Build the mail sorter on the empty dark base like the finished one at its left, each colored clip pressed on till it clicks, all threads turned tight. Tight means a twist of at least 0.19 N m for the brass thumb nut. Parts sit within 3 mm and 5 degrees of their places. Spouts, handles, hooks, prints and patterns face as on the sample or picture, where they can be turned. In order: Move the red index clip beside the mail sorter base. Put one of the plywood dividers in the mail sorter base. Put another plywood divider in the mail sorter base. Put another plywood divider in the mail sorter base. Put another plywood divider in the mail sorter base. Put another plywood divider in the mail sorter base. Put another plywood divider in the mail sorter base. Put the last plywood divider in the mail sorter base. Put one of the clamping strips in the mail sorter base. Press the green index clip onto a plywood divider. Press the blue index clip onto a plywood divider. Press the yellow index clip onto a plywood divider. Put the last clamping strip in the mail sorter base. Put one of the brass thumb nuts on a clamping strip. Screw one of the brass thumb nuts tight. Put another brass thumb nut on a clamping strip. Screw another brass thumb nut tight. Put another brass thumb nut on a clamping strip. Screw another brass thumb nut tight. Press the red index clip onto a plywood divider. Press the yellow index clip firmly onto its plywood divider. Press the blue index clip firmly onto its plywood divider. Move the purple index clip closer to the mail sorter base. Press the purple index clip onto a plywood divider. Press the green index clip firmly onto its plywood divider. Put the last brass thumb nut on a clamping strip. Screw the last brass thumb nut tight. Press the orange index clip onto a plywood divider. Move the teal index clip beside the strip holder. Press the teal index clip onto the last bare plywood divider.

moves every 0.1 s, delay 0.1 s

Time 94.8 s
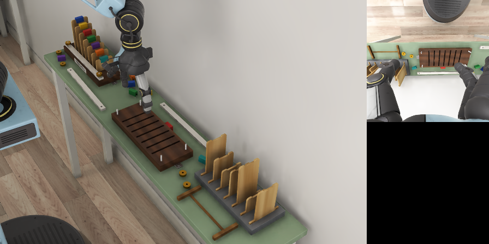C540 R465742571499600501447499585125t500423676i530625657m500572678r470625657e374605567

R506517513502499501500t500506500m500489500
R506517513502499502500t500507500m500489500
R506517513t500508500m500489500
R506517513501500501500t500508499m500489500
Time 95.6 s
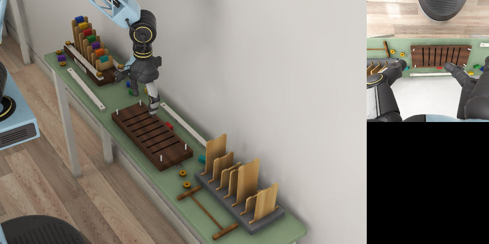C540 R470756582495600503446494584082t500439676i530625657m500544675r470625657e390609571

R505517513502500502500t500510500m500490488
R506516513t500509498m500496492
R506517513501499501500t500510494m500497497
R506517513501499501500t500511488
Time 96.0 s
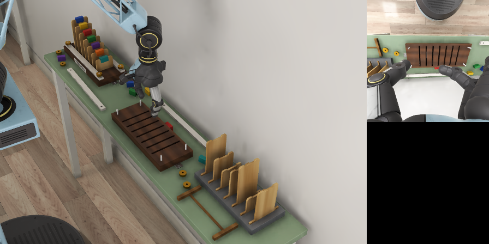C540 R473763588492600505446491583060t500450675i530625657m500533660r470625657e398613573

R506517513502499501500t500511485
R506517513t500507490
R506517513501499501500t500503494
R506516514501499502500t500501496
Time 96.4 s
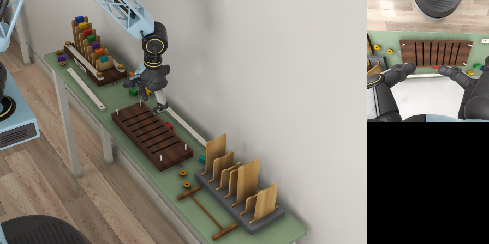C540 R475770593491599507445489583046t500463661i530625657m500532660r470625657e405617575

R506517514t500502498
R506517513502500501500t500501501m500499500
R506517513502500501500t500502503i500497503m500493498r500497503
R506517513t500501500i500500501m500501500r500500501
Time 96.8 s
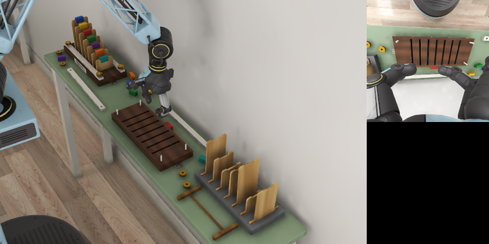C540 R477777599488599509444486582045t500464658i530625657m500532660r470625657e413621577

R505517513501499502500m500502500
R505516514i500501499r500501499
R507517513501499501500
R506517513502499501500
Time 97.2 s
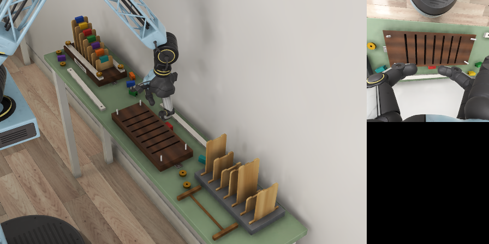C540 R479783604486599509444484581044t500465658i530624658m500532660r470624658e419625578

R506517513i500502498r500502498
R506516512501500501500i500503497r500503497
R506517513501500502500
R506517514502499502500
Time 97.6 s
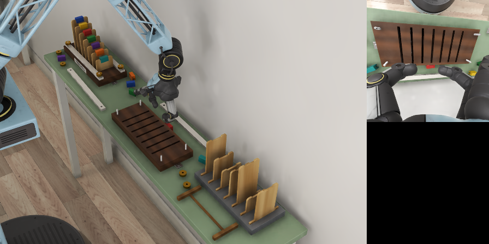C540 R482790609484598511444482581044t500465658i530622659m500533660r470622659e425631580

R506517513e514514508
R506517513501499501500
R506517514501500501500
R506517513501500501500
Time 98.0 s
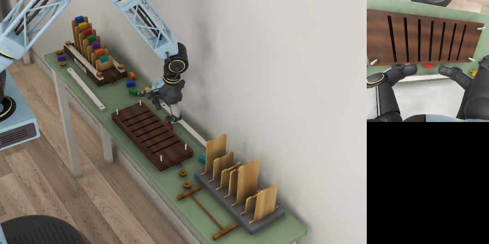C540 R485798615481597512443479579044t500465658i530622659m500533660r470622659e433639584

R506517512502499501500
R505517513
R506517513501500501500
R506516513501500501500
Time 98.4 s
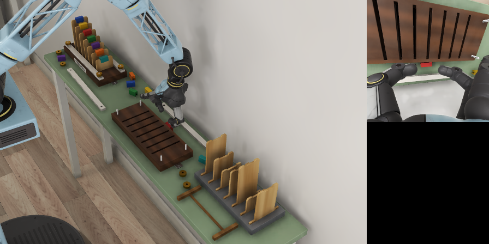C540 R487805621479597514443476579044t500465658i530622659m500533660r470622659e439645586

R505516512501499501500
R503516508
R501513504501500500500
R500507501
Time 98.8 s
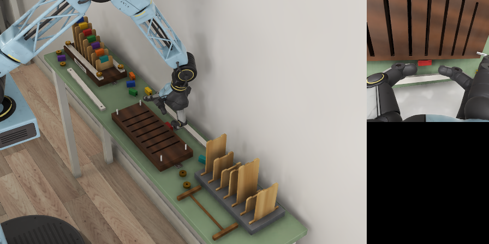C540 R489811625478596515443475578044t500465658i530622659m500533660r470622659e443650588

R500502499
hold
hold
hold
hold
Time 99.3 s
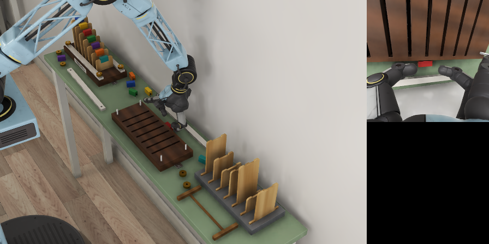C540 R489812625478596515443474578044t500465658i530622659m500533660r470622659e444651587

hold
R500499499
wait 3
R500503501502500498500
R501506501503500496500
